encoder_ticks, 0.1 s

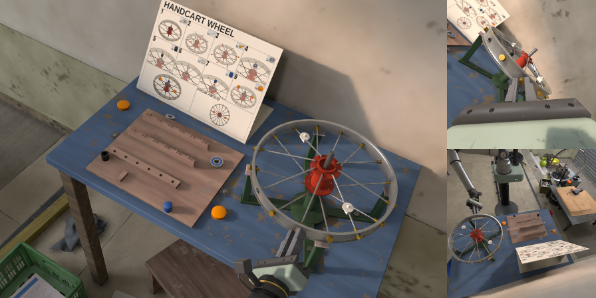R joints 90 77 50 116 -67 -45 108, 550 -298 129, 100 5 0, 3 -62 78, 12. Torso joints 548. Camera 37 -334 916, 61 26 -75, 48 -87 9
3077,2925,2616,3363,1285,1535,3276,12,548

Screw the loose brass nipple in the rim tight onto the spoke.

3075,2923,2616,3362,1289,1540,3278,19,548
